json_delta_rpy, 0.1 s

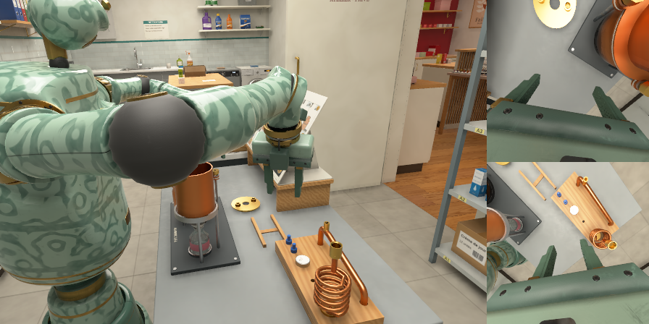R 510 -210 290, 10 19 -98, 87 -50 0, 47. L 412 366 160, 0 0 -100, -95 -31 0, 102. Base. Camera 311 -769 582, 19 91 -36, 98 -21 -3

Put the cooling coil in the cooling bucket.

{"right": {"position": {"x": 12.4, "y": -15.7, "z": -8.8}, "rotation": {"roll": 0.8, "pitch": -0.5, "yaw": 0.0}}}
